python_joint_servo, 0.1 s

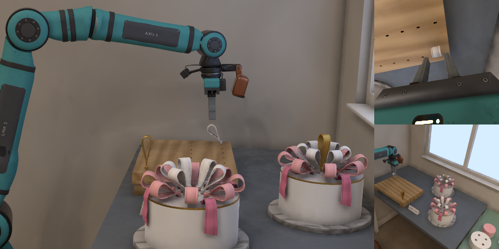R joints 4 8 91 -1 78 15, 749 -54 159, 6 -2 -100, 33 94 0, 33. Base. Camera 39 -1865 521, 32 93 -20, 95 -32 3
arm.servo_j([0.074, 0.136, 1.584, -0.015, 1.361, 0.269])
arm.gripper.move(0.033)
base.move(0.000, 0.000, 0.000)

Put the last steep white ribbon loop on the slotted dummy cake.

arm.servo_j([0.075, 0.138, 1.588, -0.013, 1.353, 0.270])
